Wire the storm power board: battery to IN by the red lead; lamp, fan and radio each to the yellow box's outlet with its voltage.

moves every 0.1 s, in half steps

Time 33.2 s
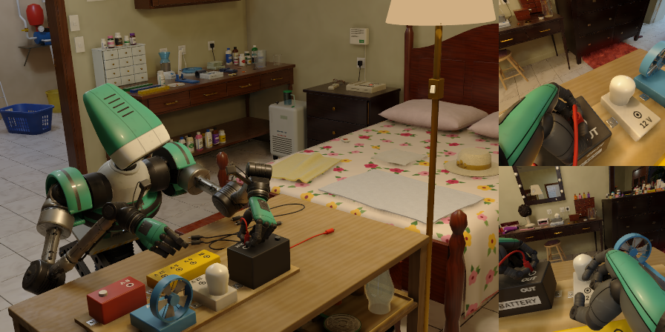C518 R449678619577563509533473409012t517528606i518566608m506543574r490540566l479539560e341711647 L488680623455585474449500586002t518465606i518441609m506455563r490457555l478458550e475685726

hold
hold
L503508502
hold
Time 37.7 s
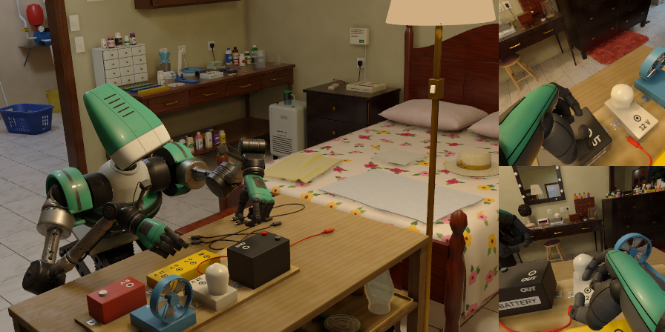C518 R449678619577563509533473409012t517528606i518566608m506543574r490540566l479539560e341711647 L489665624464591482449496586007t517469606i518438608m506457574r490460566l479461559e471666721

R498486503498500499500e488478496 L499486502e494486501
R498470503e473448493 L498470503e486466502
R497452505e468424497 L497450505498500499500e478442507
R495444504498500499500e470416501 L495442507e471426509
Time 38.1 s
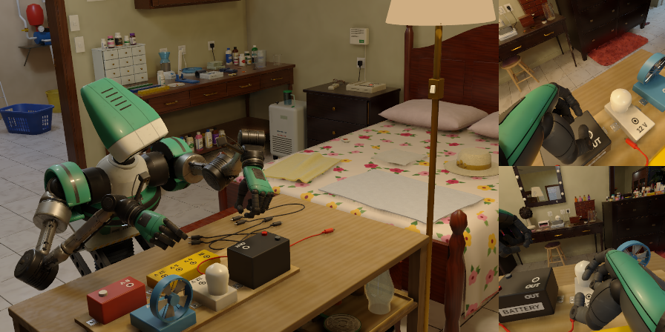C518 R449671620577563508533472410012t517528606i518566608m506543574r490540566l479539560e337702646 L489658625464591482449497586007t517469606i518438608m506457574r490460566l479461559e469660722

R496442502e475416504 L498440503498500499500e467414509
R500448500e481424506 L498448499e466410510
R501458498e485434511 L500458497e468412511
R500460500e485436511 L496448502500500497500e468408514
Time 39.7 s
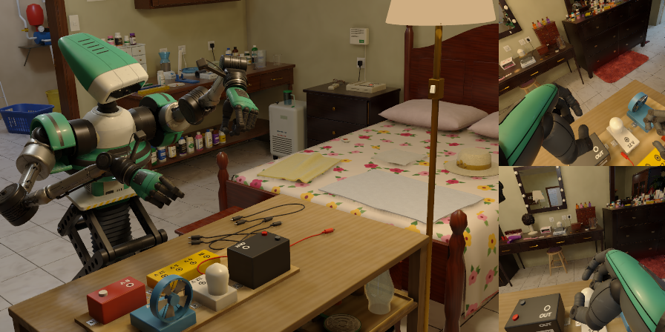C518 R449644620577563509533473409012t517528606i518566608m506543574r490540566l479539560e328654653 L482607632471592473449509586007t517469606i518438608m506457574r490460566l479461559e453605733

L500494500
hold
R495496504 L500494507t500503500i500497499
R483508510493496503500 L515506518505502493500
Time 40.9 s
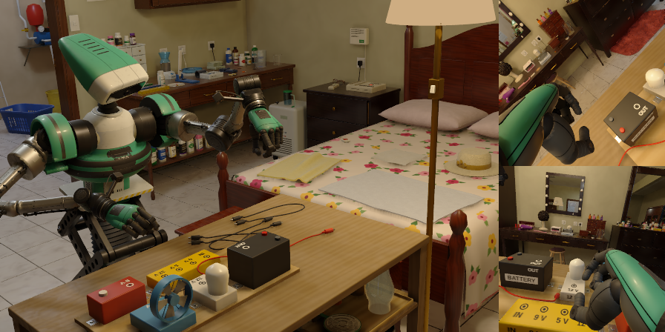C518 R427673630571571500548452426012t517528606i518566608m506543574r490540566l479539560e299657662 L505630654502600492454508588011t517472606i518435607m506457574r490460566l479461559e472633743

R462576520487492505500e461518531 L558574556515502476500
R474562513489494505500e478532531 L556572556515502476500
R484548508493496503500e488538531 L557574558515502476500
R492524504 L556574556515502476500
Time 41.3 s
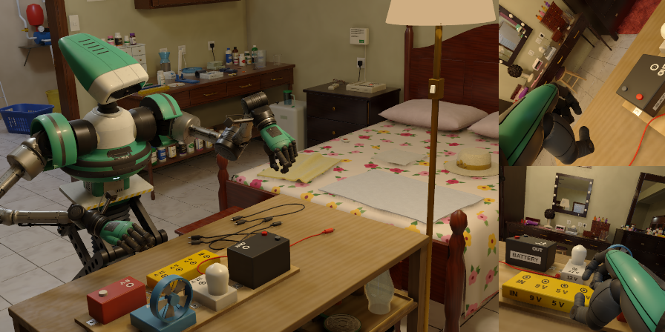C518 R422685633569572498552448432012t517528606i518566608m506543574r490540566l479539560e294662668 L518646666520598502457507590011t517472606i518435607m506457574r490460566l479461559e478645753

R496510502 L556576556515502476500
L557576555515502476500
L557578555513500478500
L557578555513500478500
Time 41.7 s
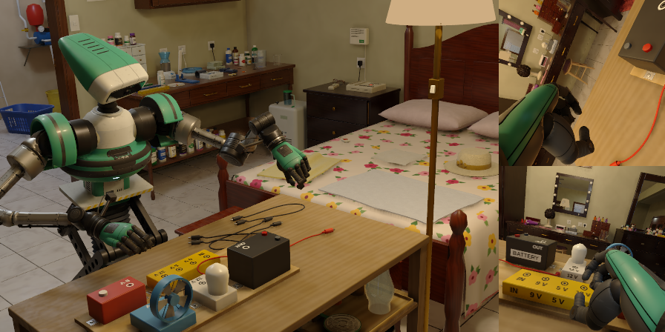C518 R422686633569572498552448432012t517528606i518566608m506543574r490540566l479539560e293663669 L530662678536593511459505591011t517472606i518435607m506457574r490460566l479461559e482654766

L554578555515502476500
L554578555515502476500
L555580554513502478500
L554580552513502478500
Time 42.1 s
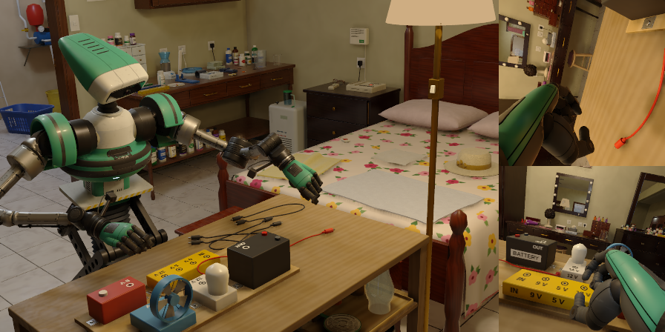C518 R422686633569572498552448432012t517528606i518566608m506543574r490540566l479539560e293663669 L542678690551584520461502592011t517472606i518435607m506457574r490460566l479461559e483660778

L552582551513502478500
L545576547513502478500
L540570540511500481500
L530560531508500486500
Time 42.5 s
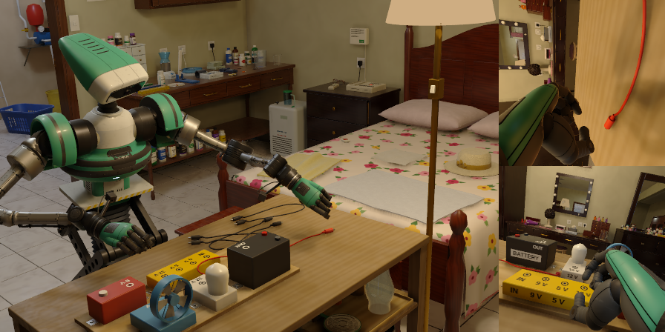C518 R422686633569572498552448432012t517528606i518566608m506543574r490540566l479539560e293663669 L552694699562574526462500592011t517472606i518435607m506457574r490460566l479461559e482665786

L521548522504500491500
L512526511502500494500
hold
hold
hold
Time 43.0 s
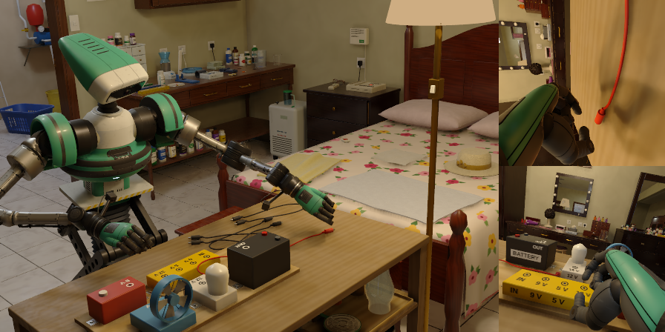C518 R422686633569572498552448432012t517528606i518566608m506543574r490540566l479539560e293663669 L554698701565571527462500592011t517472606i518435607m506457574r490460566l479461559e481667788

hold
L500500500
L503510500500496500500
L506520499500492500500
L506526499500492500500
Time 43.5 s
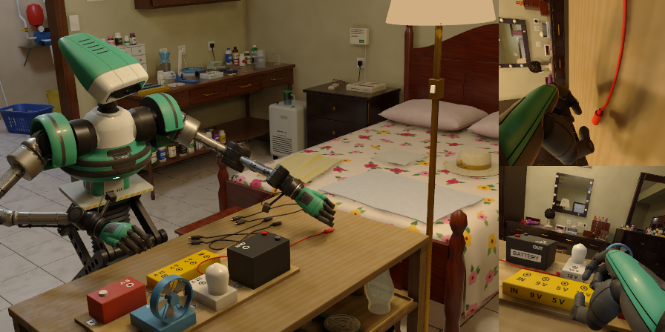C518 R422686633569572498552448432012t517528606i518566608m506543574r490540566l479539560e293663669 L555701701564571529459500591011t517472606i518435607m506457574r490460566l479461559e480667786

L504526498500492500500
L503524500
L502518501
L500516500
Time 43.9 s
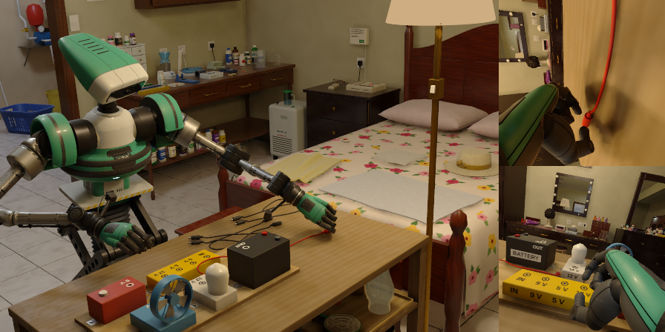C518 R422686633569572498552448432012t517528606i518566608m506543574r490540566l479539560e293663669 L556706701563571531456500590011t517472606i518435607m506457574r490460566l479461559e479669784

L500514500
L500510500
L500506500
L500506500
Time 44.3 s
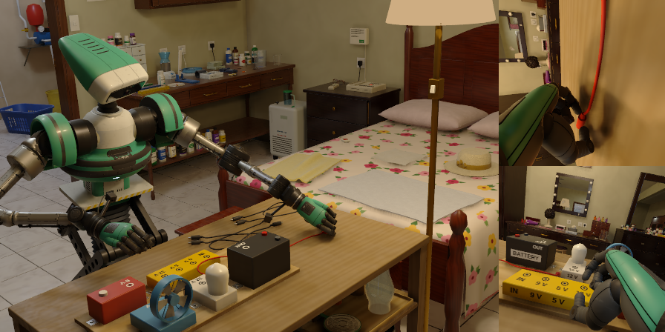C518 R422686633569572498552448432012t517528606i518566608m506543574r490540566l479539560e293663669 L556708701563571531456500590011t517472606i518435607m506457574r490460566l479461559e479670784

L500506500
hold
L500506500i500500501
Lt501500501i499500501
hold
Lt501498501i500502501
Lt501495500i501505500
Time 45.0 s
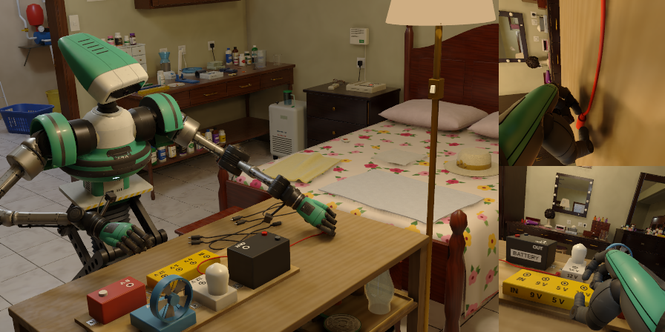C518 R421685633569572498552448432012t517528606i518566608m506543574r490540566l479539560e293663669 L555708701564571531456500590011t517472606i517435608m506457574r490460566l479461559e478670784

hold
L500508503i501505500
Li501505500
Lt500498500
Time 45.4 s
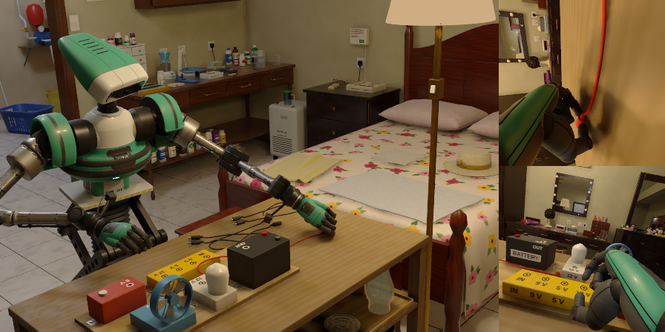C518 R421686633569572498552448432012t517528606i518566608m506543574r490540566l479539560e293663669 L556708701564571531456500590005t517467606i518438608m506457574r490460566l479461559e479670784

Li500505500
Lt500502500i500501500
Lt501495497i501507496m500500499r500500499l500500499
Lt502487493i503514492m500500497r500500497l500500497
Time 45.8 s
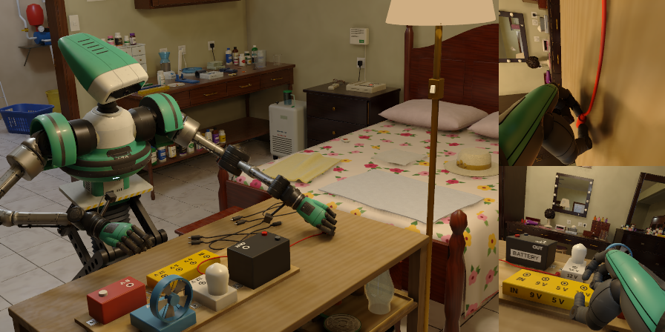C518 R421686633569572498552448432012t517528606i518566608m506543574r490540566l479539560e293663669 L556708701564571531456500590003t517467606i518440607m506457574r490460566l479461559e478670784

Lt503482489i504518489
Lt502483491m500500497r500500497l501500497
Lt502482490i503518489m500500497r500500497l501499498
Lm500500497l501499498
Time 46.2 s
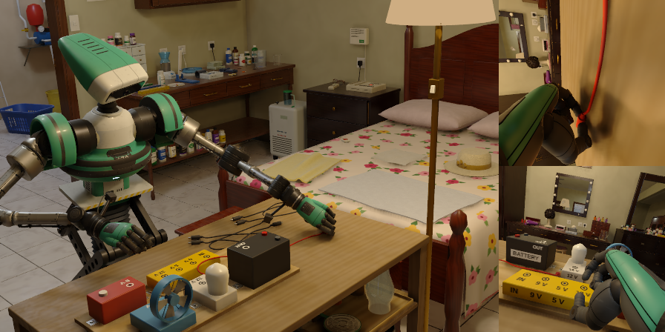C518 R421685633569572498552448432012t517528606i518566608m506543574r490540566l479539560e293663669 L555708701564571531456500590002t517465606i518441607m506457570r490460562l479460556e478670784

Lm500500497r500500497l500500498
Lm500500497l500500498
Lm500500497r500499497l500500498
L502504504
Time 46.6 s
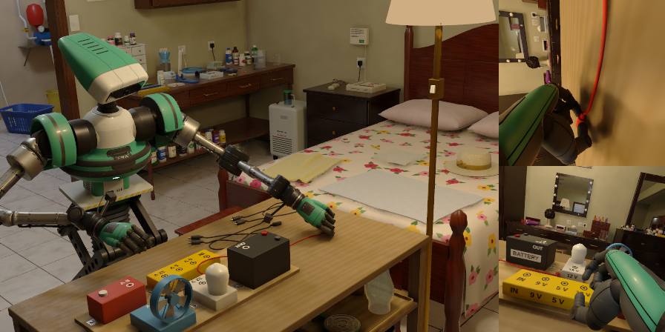C518 R421685633569572498552448432012t517528606i518566608m506543574r490540566l479539560e293663669 L555708701564571531456500590002t517465606i518440607m506457566r490460559l479460553e478670784

L502490504m500499497r500499498l500499498
L501470506
L497450508t502484490i503517489r500499499
L495444514t502488493i503513492m500499498r499499499l500499499
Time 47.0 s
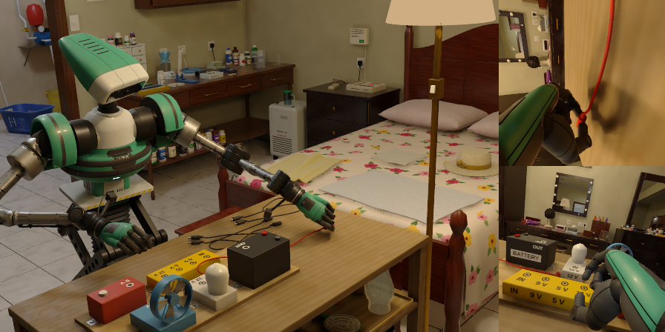C518 R422686633569572498552448432012t517528606i518566608m506543574r490540566l479539560e293663669 L555703702563571531456500590002t518465606i519441608m506456563r490459557l478459551e480668785

L495444521t501493496i501509495r499499498
L495446531r500499499
L493448544r500498499
L490450556t502490495i502510494m500500501
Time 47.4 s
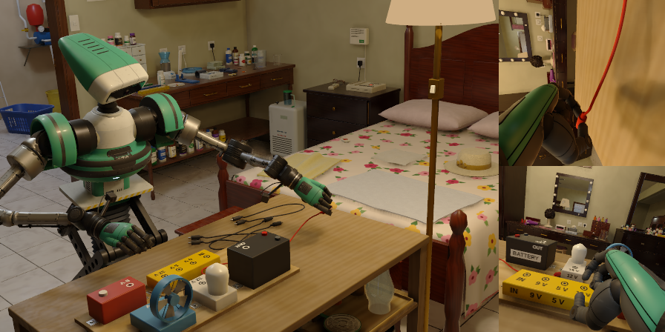C518 R422686633569572498552448432012t517528606i518566608m506543574r490540566l479539560e293663669 L554692708563571531456500590003t518466606i518441608m506455562r490458556l478458551e482665792

L489454568t501488494i502512493
L489456578t501486493i503514492e508464582
L491458582t501484491i503515490
L493458583t502482490i504517489
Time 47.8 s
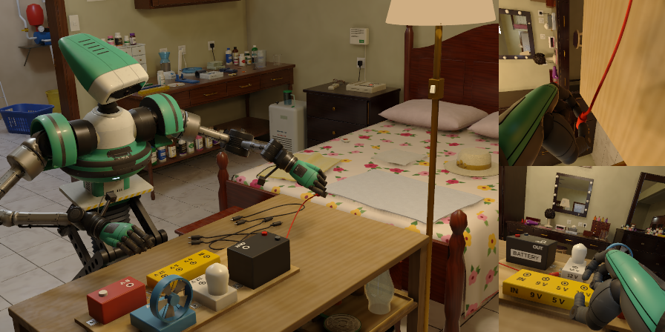C518 R422686633569572498552448432012t517528606i518566608m506543574r490540566l479539560e293663669 L552682723564571531456500590003t518466606i518441608m506455562r490457555l478458550e483658809

L497456581t502481489i504518488
L501456579t502480489i503519488
L506458578
L509458575
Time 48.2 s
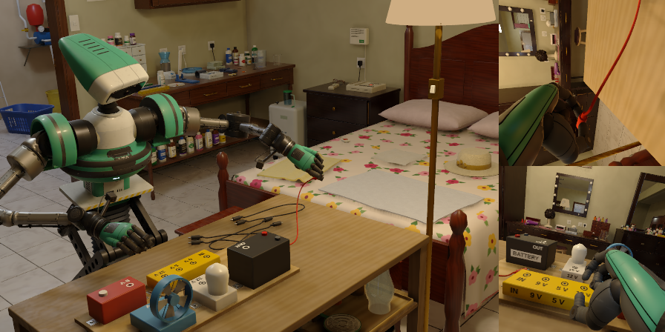C518 R422685633569572498552448432012t517528606i518566608m506543574r490540566l479539560e293663669 L552673740563571531456500590003t518465607i518441608m506455562r490457555l478458550e481644825

L510458569502500501500
L513460565t502482489i504518488
L515464562t502481488i504519487
L516464558t502483490i504517489e467410526
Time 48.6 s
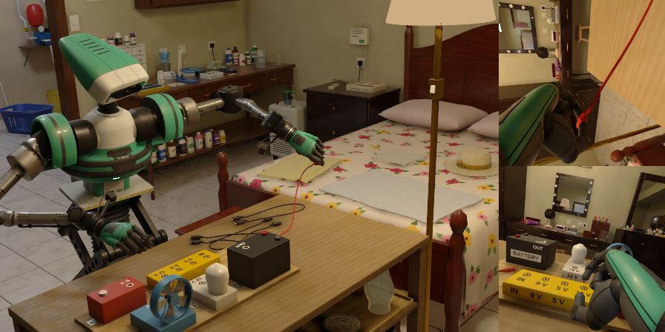C518 R422685633569572498552448432012t517528606i518566608m506543574r490540566l479539560e293663669 L554665754563571532456499590003t518465607i518441609m506455562r490457555l478458550e476620835

L517466552t501484490
L520470548t501488493i503512492m500500499
L517476542t500491495i502510494
L516476533
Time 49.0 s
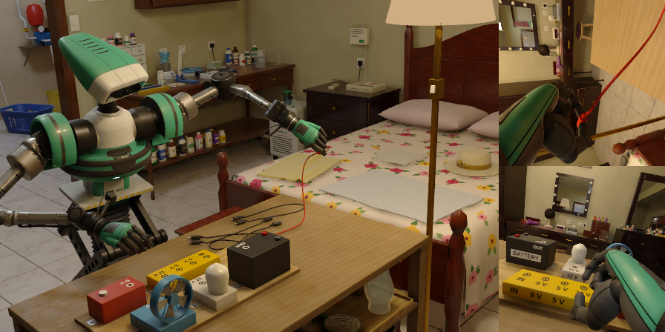C518 R422686633569572498552448432012t517528606i518566608m506543574r490540566l479539560e293663669 L558659763563571531456500590002t518465606i520441608m506455562r490457555l478458550e470609839

L511486520m500500501
hold
hold
hold
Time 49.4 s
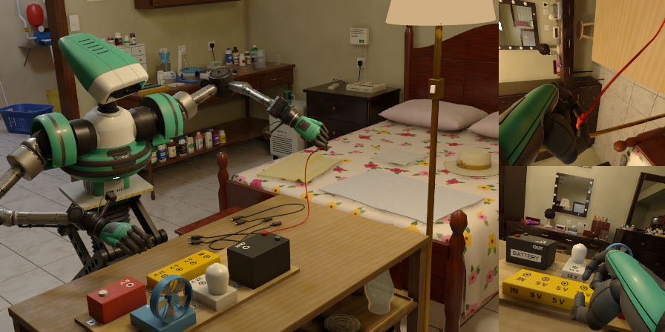C518 R422686633569572498552448432012t517528606i518566608m506543574r490540566l479539560e293663669 L559657766563571532456500590003t518466606i518441608m506455563r490457555l478458550e469607839

hold
L484494484498500506500
L470492466494500513500
L458494448489500519500
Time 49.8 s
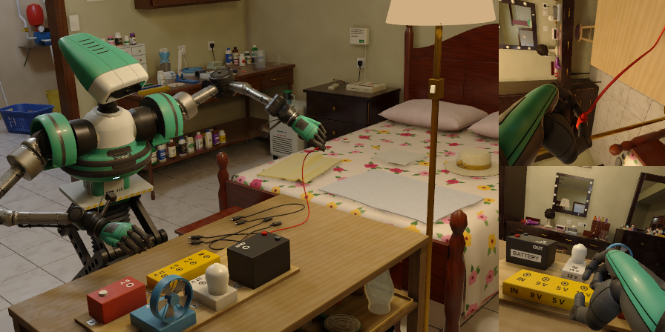C518 R422685633569572498552448432012t517528606i518566608m506543574r490540566l479539560e293663669 L555656762559575529456500590003t518466606i518441608m506455563r490457555l478458550e470608839

L450500435485500524500
L441506427486500527500
L439510423485498528500
L441510427485498528500e544642458
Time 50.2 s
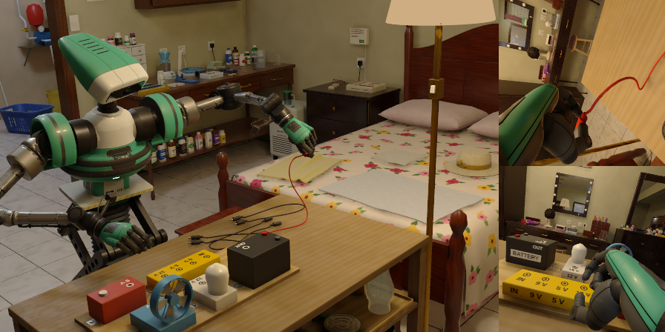C518 R422685633569572498552448432012t517528606i518566608m506543574r490540566l479539560e293663669 L544658748545586522455501589003t518466606i518442608m506455563r490457555l478458550e476620835

L445512432486498527500e538656439
L443512428486498527500t501489495i503511494
L438510422486498527500t501487493i503513492
L433514418485500528500t501490495i502511494
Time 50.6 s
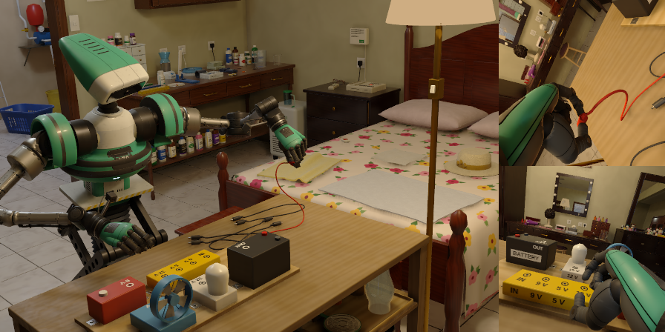C518 R422685633569572498552448432012t517528606i518566608m506543574r490540566l479539560e293663669 L529661730524596512454501589002t517465606i522442608m506455563r490457555l478458550e483646821

L436514418485500528500t501491496i499509495
L437518419485498528500i498510494
L437520419485498528500
L436520421485500528500
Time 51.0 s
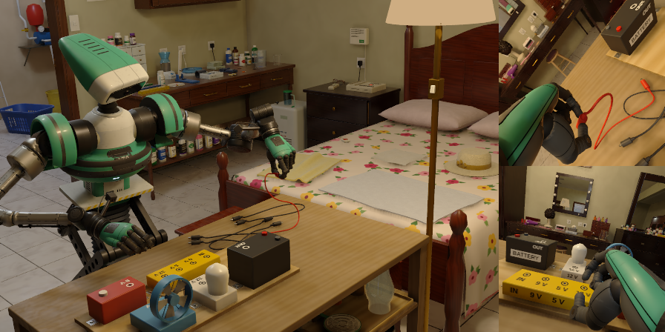C518 R422686633569572498552448432012t517528606i518566608m506543574r490540566l479539560e293663669 L515665712504600501453501588003t517466607i518442608m506455563r490457555l478458550e485655808

L436518421485500528500t502490495
L436520421483498527500i502510494
L436522421483498527500
L438522422484500530500t501489494i502511493
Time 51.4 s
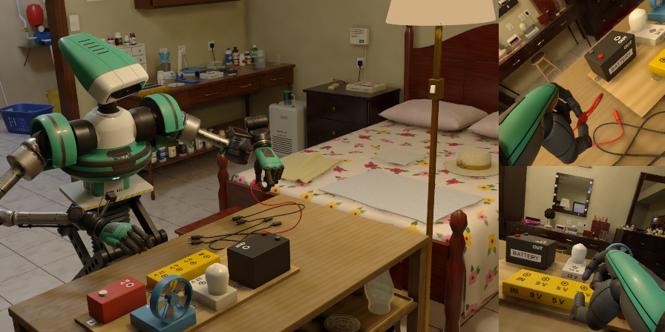C518 R422686633569572498552448432012t517528606i518566608m506543574r490540566l479539560e293663669 L501670695484598490452501588003t518466607i518442608m506455563r490457555l478458550e483663796

L438522422484500530500t501490495i502509494
L436524421483498527500
L436526421483498527500i502510494
L436526421485498528500t501488493i503512493
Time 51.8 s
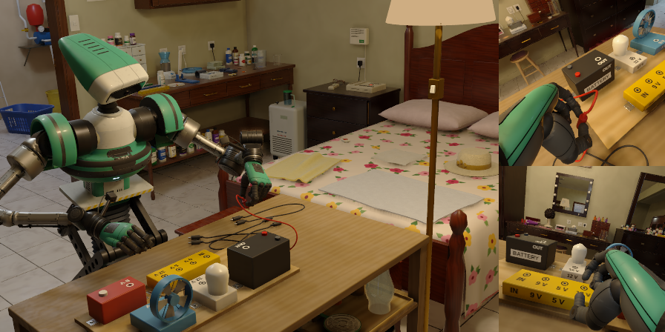C518 R422686633569572498552448432012t517528606i518566608m506543574r490540566l479539560e293663669 L489674680467592481452501587003t518466607i518442608m506455563r490457555l478458550e479670785

L438526422485498528500t501486492i503514492
L437530423483498527500t501484491i502515490
L438532425484498526500t502483490i500517488
L444530431485498524500t503480488i503519487
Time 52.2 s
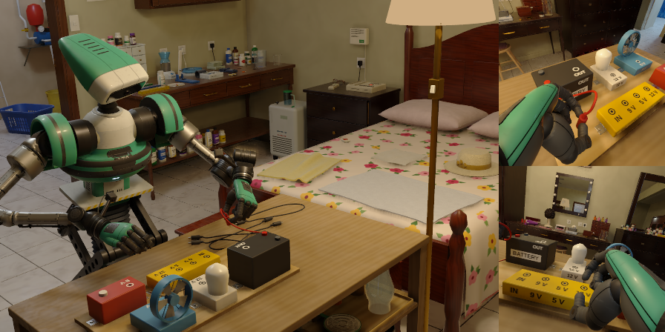C518 R422686633569572498552448432012t517528606i518566608m506543574r490540566l479539560e293663669 L474681661448580470450500587003t517466607i519442609m506455563r490457555l478458550e472676774

L449528440487498522500i504519487
L459530454490498517500
L468528465492500511500
L481520479495500507500
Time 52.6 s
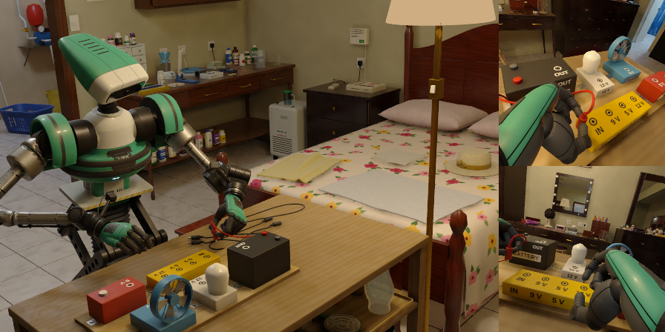C518 R422686633569572498552448432012t517528606i518566608m506543574r490540566l479539560e293663669 L465686651439571465450500587003t517466607i518442609m506455563r490457555l478458550e465681768

Lt502484491i503516490m500500499
Lt501488494i502512493
Lt502490495i502510494
hold
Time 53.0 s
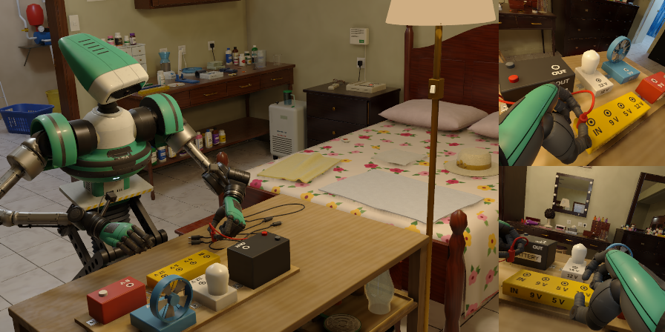C518 R422686633569572498552448432012t517528606i518566608m506543574r490540566l479539560e293663669 L465687651439571465450500587003t518466607i518442609m506455562r490457555l478458550e464681768

hold
hold
hold
L488502482495500504500
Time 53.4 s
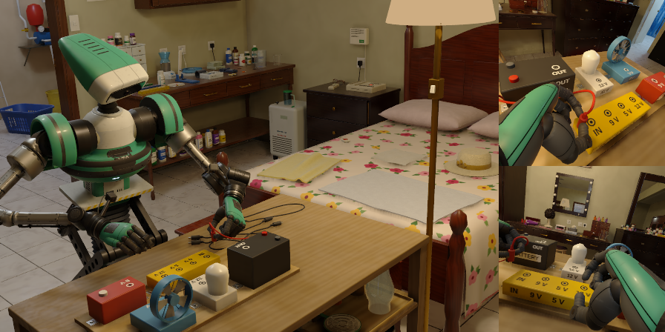C518 R422686633569572498552448432012t517528606i518566608m506543574r490540566l479539560e293663669 L465687651439571465450500587003t518466607i519442608m506455562r490457555l478458550e464681768

L477506464493500507500
L473512462494500508500
L481514472497500505500
L487516484496500502500
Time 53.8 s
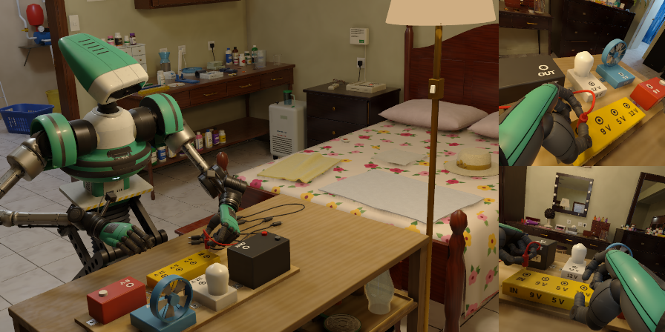C518 R422686633569572498552448432012t517528606i518566608m506543574r490540566l479539560e293663669 L460689644435566462450501587003t518466607i519442608m506455562r490457555l478458550e461682763

L493512493
L497510498
L498506499
L500504500
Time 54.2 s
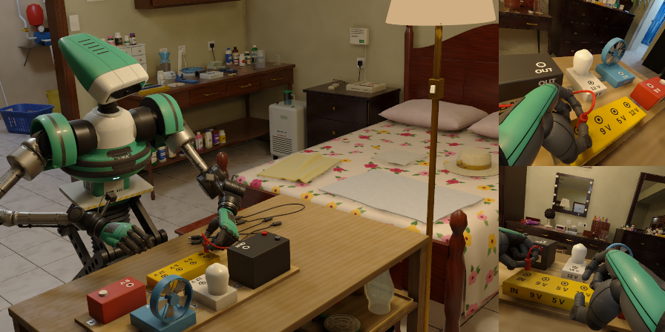C518 R422686633569572498552448432012t517528606i518566608m506543574r490540566l479539560e293663669 L459691643435566461450502587003t518466607i519442608m506455562r490457555l478458550e460683763

hold
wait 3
L499500502
L499502502
L499504502
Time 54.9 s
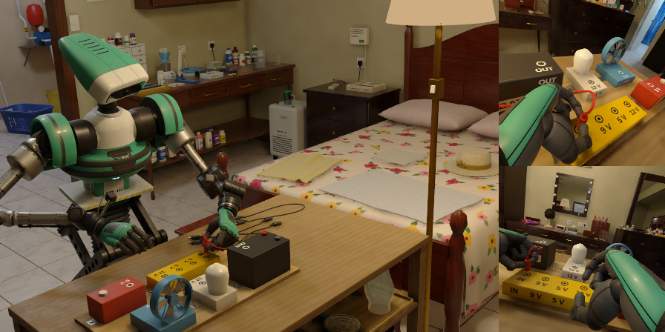C518 R422686633569572498552448432012t517528606i518566608m506543574r490540566l479539560e293663669 L459692643436566461450502587003t518466607i519442608m506455562r490457555l478458550e460683763

L499506502
L500508500
L500508500
L500508500
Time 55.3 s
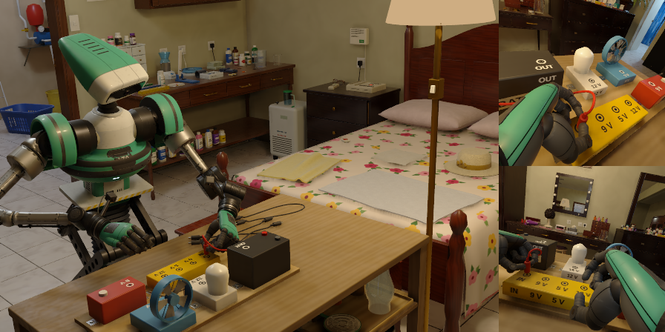C518 R422685633569572498552448432012t517528606i518566608m506543574r490540566l479539560e293663669 L459693643436566461450502587003t518466607i519442608m506455562r490457555l478458550e459683763

L499508502
L499508502t500488493i501512493m500500501
Lt501486492i502514492
L500506500502500501500t501484491i503515491
